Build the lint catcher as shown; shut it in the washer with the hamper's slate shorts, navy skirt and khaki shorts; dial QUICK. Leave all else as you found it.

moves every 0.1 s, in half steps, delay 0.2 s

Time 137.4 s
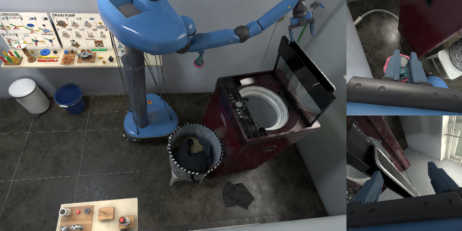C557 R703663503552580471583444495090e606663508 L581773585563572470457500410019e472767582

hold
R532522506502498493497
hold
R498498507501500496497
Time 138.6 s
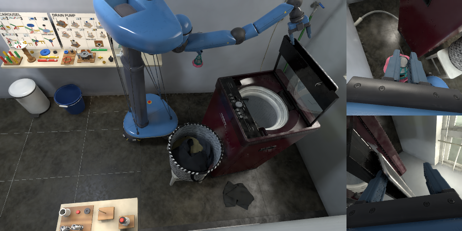C557 R704670504558577474580439499075e607672508 L577772584564571470457501410019e471767582

hold
R498494505502500499497
hold
R497496503500500500497
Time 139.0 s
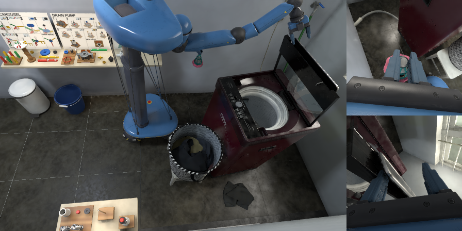C557 R704670504558577474580440499069e607671508 L577772585564571470457501410019e471767582

hold
R498496501500502500497
hold
R498498501502500499497
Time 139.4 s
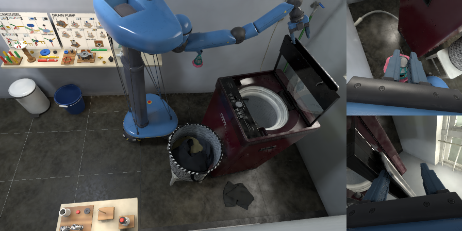C557 R704670505558577473580440499064e607671508 L577772585564571470457501410019e471767582

R498498501
R498498501500500500497
hold
R500500500500500500497
